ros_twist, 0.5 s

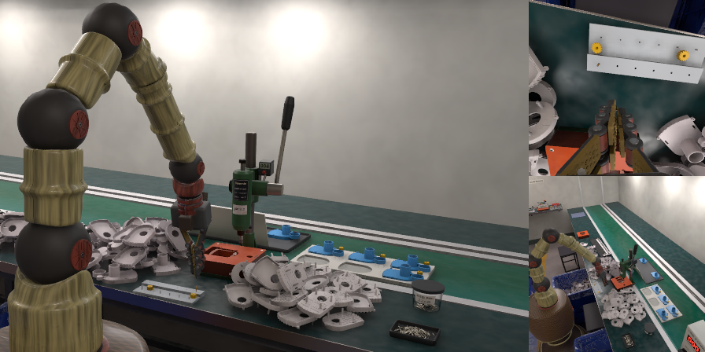R 547 27 53, 20 2 -98, -22 98 -3, 1. Base. Camera -725 -763 596, 89 42 -20, 43 -90 3

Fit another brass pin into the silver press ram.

twist: {linear: {x: 0.007, y: -0.022, z: -0.045}, angular: {x: 0.00, y: -0.06, z: -0.03}}
gripper: {position: 0.000}
cmd_vel: {linear: {x: 0.000, y: 0.000}, angular: {z: 0.000}}
